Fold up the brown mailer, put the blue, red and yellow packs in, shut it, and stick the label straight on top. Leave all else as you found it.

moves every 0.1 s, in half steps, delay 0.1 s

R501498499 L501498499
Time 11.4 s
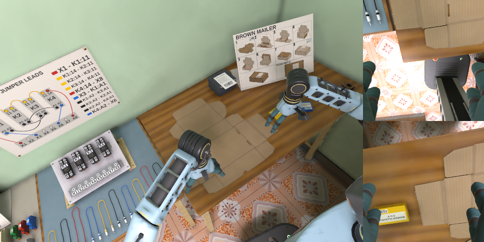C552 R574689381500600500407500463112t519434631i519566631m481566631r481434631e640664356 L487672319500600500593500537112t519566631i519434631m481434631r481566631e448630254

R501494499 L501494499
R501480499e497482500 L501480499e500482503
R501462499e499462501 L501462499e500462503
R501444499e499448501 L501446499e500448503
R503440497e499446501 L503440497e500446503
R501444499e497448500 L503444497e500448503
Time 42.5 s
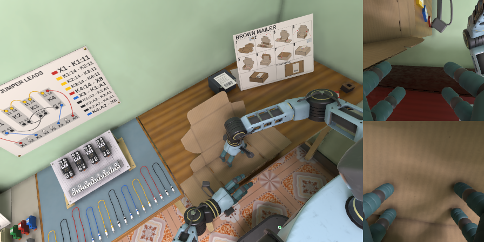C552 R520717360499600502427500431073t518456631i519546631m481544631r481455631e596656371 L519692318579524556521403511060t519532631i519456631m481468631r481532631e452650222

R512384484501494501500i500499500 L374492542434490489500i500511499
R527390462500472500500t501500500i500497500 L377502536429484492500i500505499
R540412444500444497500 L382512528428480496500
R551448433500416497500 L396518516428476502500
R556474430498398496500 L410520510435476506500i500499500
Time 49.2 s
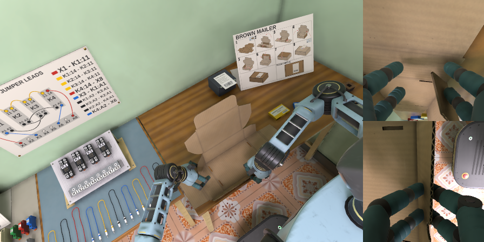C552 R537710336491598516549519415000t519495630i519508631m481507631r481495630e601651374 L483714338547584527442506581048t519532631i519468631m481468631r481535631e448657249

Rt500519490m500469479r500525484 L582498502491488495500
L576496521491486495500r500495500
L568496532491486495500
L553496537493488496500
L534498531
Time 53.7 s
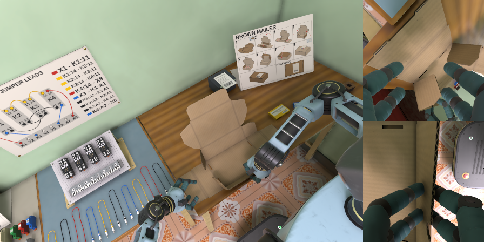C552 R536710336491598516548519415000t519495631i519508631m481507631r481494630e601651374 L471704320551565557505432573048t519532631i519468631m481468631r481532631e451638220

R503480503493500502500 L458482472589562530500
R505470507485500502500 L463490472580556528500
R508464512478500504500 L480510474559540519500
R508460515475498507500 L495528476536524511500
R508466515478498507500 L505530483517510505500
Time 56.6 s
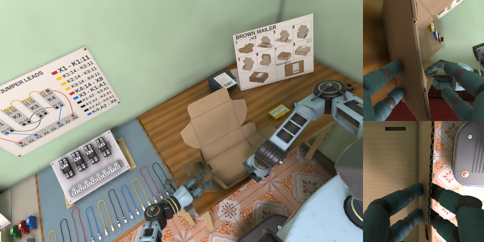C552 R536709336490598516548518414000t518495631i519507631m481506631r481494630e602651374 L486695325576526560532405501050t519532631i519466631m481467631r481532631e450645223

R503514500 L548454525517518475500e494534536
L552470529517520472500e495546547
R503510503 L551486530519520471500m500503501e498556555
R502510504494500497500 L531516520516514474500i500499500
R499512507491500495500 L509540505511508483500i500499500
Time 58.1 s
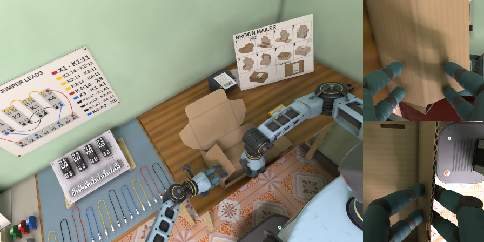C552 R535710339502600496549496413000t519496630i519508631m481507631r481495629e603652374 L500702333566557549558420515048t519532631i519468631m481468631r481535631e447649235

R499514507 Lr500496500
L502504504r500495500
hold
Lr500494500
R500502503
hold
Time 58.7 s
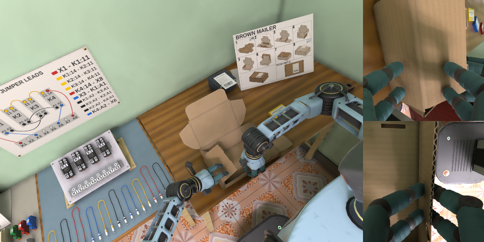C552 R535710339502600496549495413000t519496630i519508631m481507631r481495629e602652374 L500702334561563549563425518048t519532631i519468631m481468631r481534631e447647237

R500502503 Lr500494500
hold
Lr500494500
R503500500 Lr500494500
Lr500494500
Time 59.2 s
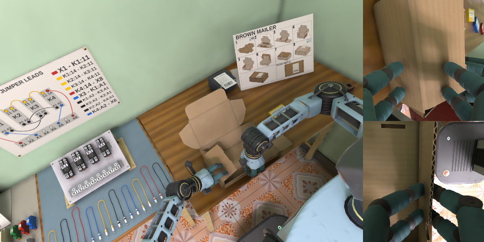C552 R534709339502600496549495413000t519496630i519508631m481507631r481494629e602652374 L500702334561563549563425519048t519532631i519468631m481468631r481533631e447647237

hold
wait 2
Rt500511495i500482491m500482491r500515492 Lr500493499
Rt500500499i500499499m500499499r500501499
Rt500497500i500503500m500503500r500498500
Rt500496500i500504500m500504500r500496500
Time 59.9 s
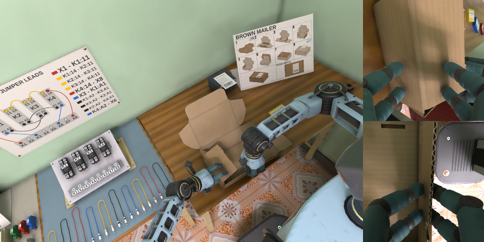C552 R534709339502600495549495413000t519494630i519509632m481508631r481493630e602652374 L500702334561563549563425519048t519532631i519468631m481468631r481533631e447647237

Rt500491500i500508499m500509499r500491500
R501500499t500478500i500520499m500521499r500476500
Rt500478501i500520500m500521500r500478501
Ri500515500r500484501
hold
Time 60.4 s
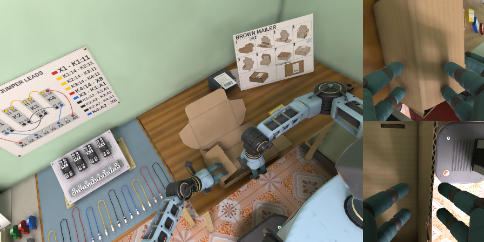C552 R534710339502600495549495413040t519472631i519528631m481528631r481472631e602652374 L500702334561563549563425519048t519532631i519468631m481468631r481532631e447647237

Rm500503500
Rt500499500
hold
Lr500493499
hold
R501488501
R503466503
R499432510
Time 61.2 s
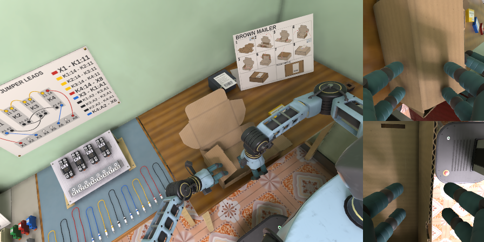C552 R534709339502600495549495413048t519468631i519532631m481532631r481468631e602652374 L500702334561563549563425519048t519532631i519468631m481468631r481532631e447647237

R494396524499502504500
R485378549498502511500
R474380579495502520500
R466392602494502527500
R461398616493502531500
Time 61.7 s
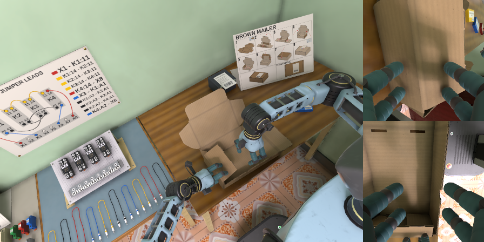C552 R531687349495600494549497413048t519468631i519532631m481532631r481468631e605643376 L500702334561563549563425519048t519532631i519468631m481468631r481532631e447647237

R460400621493504531500
R460402621493504531500
R460402621494504530500
R460404621496504531500
R454416624496504529500
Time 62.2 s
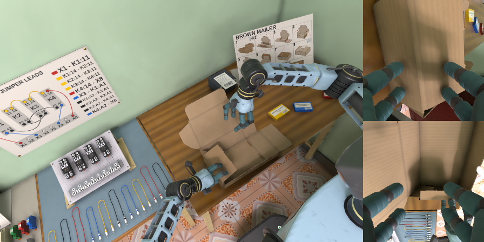C552 R521665374473595488547502412048t519468631i519532631m481532631r481468631e609637377 L500702334561563549563425519048t519532631i519468631m481468631r481532631e447647236

R446442630497502521500
R439472634499502513500
R436500629
R444524611
R465554571
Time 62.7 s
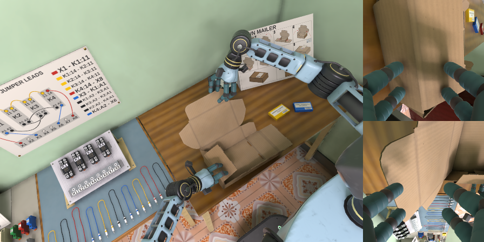C552 R509656402462591485546505411048t519468631i519532631m481532631r481468631e596631375 L500702334561563549563425519048t519532631i519468631m481468631r481532631e447647236

R487570529
R508552491 Lr500493500
R524520465
R533486443
R539466430
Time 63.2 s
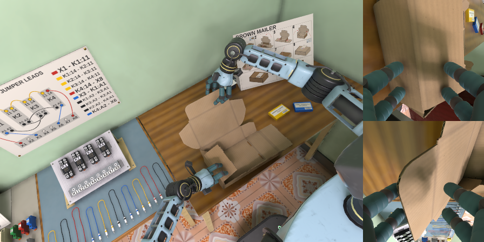C552 R507665405461591487545506411048t519468631i519532631m481532631r481468631e591633373 L500702334561563549563425519048t519532631i519468631m481468631r481532631e447647236

R542460422
R543462420
R543466417
R545470416 Lr500495500
R546476415 Lr500495499
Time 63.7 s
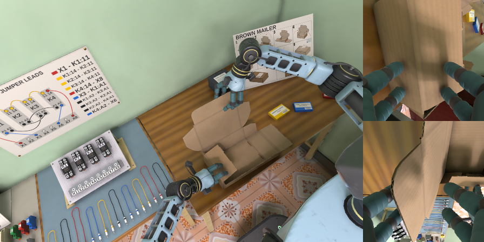C552 R516658389461591488544507411048t519468631i519532631m481532631r481468631e605635377 L500702334561563549563425519048t519532631i519468631m481468631r481531631e447647236

R546482417
R541488426 Lr500496499
R534494439
R525496452
R517498467 Lr500497500
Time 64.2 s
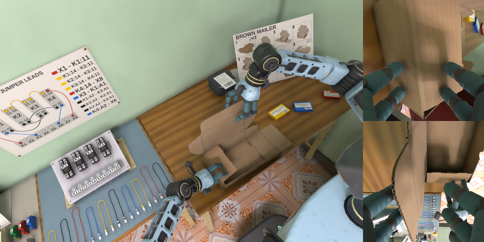C552 R524655373461591488544507411048t519468631i519532631m481532631r481468631e615635378 L500702334561563549563425519048t519532631i519468631m481468631r481530631e447647236

R512498481
Lr500498500
R503500497
R501500499 Lr500498500
Lr500499500
L503504500495500506500t500495500i500505500m500506500r500494500
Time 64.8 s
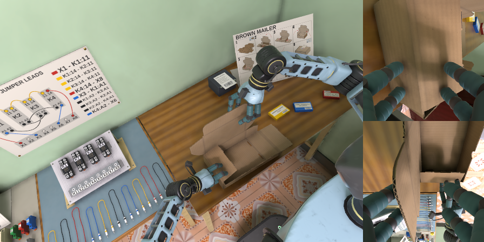C552 R525654370461591487545506411048t519468631i519532631m481532631r481468631e617635377 L500702334561563549563425519048t519532631i519468631m481468631r481531631e447647236

L507512510483500528500r500495500
L512520519472498548500t500495500i500505500r500499500
L512528522467492562500t500495500i500505500m500506500
L511534518467488565500t500495500i500505500m500506500r500501500
L508542512469484564500t500495500i500505500m500506500
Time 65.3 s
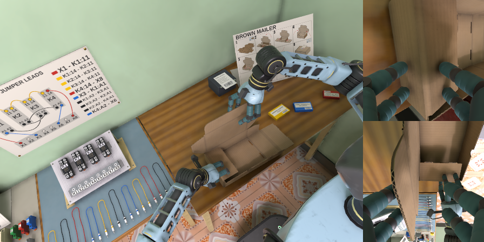C552 R525654370461591487545506411048t519468631i519532631m481532631r481468631e617635377 L501706337541583538579447529036t519526631i519474631m481475632r481533631e445648246

L503544508471486561500t500500499i500505500m500506500r500500501
L500540503474488552500i500505500m500501500
L497532500479490543500i500505500r500501500
L496522496486494528500t500500501i500505500
L493514493491496516500t500493499i500507498m500511497r500489498
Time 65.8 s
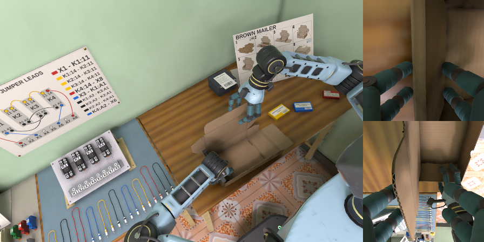C552 R526654370461591487545506411048t519468631i519532631m481532631r481468631e617635377 L501714338504597524589486543032t519528631i519480631m481479632r481534632e448650267

L491510492t500484496i500518492m500523491r500476494
L491508492t500476492i500527486m500532484r500466489
L491506492i500527486r500469489
L493504493i500524488m500527486
L493502493m500525487
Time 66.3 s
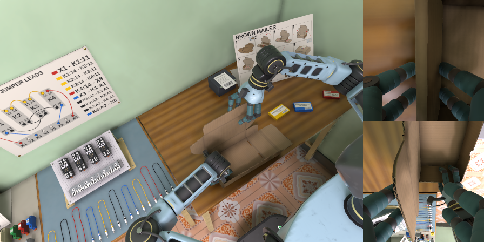C552 R526654370461591487545506411048t519468631i519532631m481532631r481468631e617635377 L499715337499598521589491545022t519524630i519486629m481486629r481527630e449650270

hold
L497502494
L497502494
hold
L498504496499500501500
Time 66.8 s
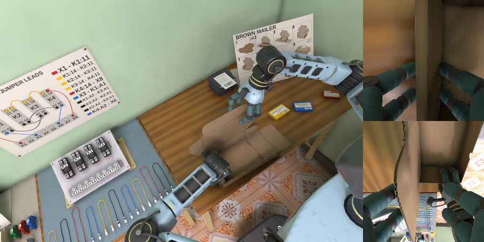C552 R526654370461591487545506411048t519468631i519532631m481532631r481468631e617635377 L498715337499598521589491545022t519524630i519486629m481486629r481527630e449650269

L501506499495498509500
L501510499492496514500
L503512500489496517500
L501514499491496516500
L501516499492498512500
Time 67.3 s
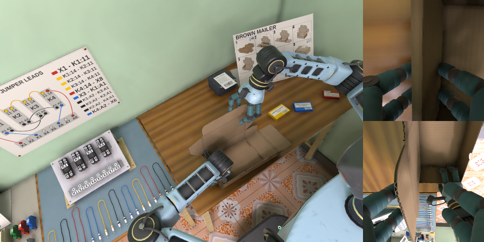C552 R526654370461591487545506411048t519468631i519532631m481532631r481468631e617635377 L499715337491598518589500546021t519523629i519486629m481486630r481526630e450650272

L501516499495498509500
L499516499t500484495i500525487m500527486
hold
hold
R487482523 L499516499500500497500
R479470546 L499512499501502493500
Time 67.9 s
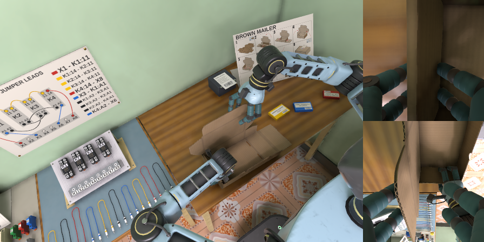C552 R526654370461591487545506411048t519468631i519532631m481532631r481468631e617635377 L499715337487598516588504547021t519522629i519485629m481485630r481525629e451650276

R493476564499502501500 L497508500500502492500
R518504566494502503500 L497498500495500493500
R552550561493504505500 L499472501488500495500e499478510
R574590552492504506500 L500444503484500494500e499466516
R588614540492504506500 L501418501480500492500e501460520
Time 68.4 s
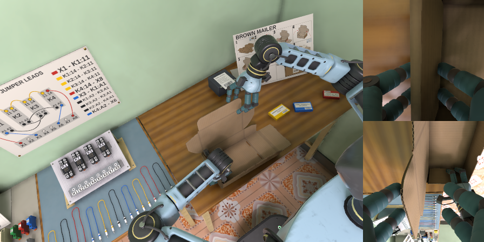C552 R527654382460590485544504410048t519468631i519532631m481532631r481468631e617636377 L498714337493599515589499546021t519522629i519486629m481486630r481525629e450649274

R593622534492502506500 L503410500480500490500
R593622534493502505500 L500416497481500491500t500482494i500523488m500525486r500473490
R591624537493502505500 L497432497486500492500
R588624537493502505500 L488458492
R587624539492502503500 L483480489
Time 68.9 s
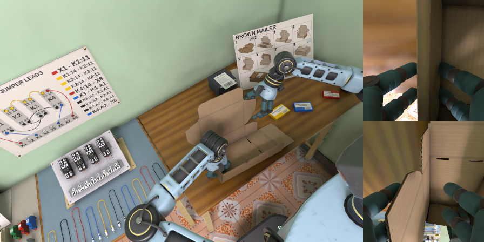C552 R546679390455587480542501409048t519468631i519532631m481532631r481468631e639647372 L498698337498600502589500546020t519523630i519487629m481487629r481526630e451642277

R581616539492502503500 L480498490i500521489m500523488r500472489
R571606538492504503500 L483506489
R559586533494504503500
R545568525496504502500
R529540516
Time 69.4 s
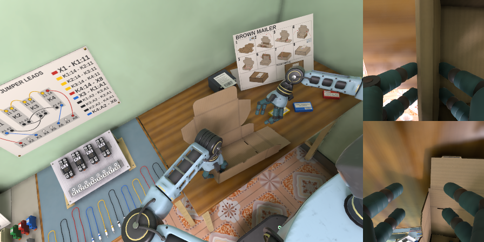C552 R562704399452584475540496409048t519468631i519532631m481532631r481468631e649652366 L495696336499600500589501546020t519523630i519487628m481487629r481526630e449641274

R513520507
hold
hold
hold
hold
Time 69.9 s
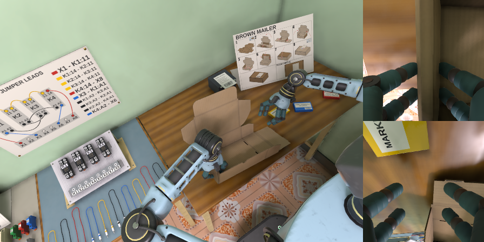C552 R566709401452584475539495408048t519468631i519532631m481532631r481468631e650653365 L495696336499600500589501546020t519523630i519487628m481487629r481526630e449641274

L500498497501500499500t500481493i500520490m500522489
R498496496
hold
R497496497 L500500497
hold
hold
